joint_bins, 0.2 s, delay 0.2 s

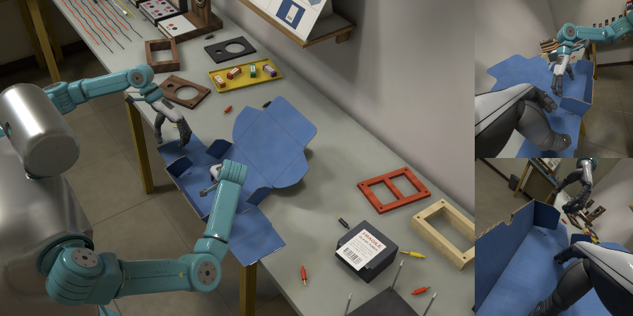R joints 68 11 -45 78 62 -76 -29, 593 -2 795, 2 3 -100, 29 96 3, 96, tips 15 -13 122, 22 106 124, 4 107 125. L joints 72 52 -47 97 98 -73 -6, 536 199 879, -25 -26 -93, -68 74 -2, 57, tips 15 -12 124, 21 -82 125, 4 -86 125. Torso joints 174. Base. Camera 96 -887 1969, 38 59 -71, 84 -54 -1

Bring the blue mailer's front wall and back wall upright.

128 128 128 128 128 128 128 236 128 128 128 128 128 128 128 128 128 136 116 124 121 118 127 108 108 128 126 128 128 129 128 128 128 128 128 128 128 128
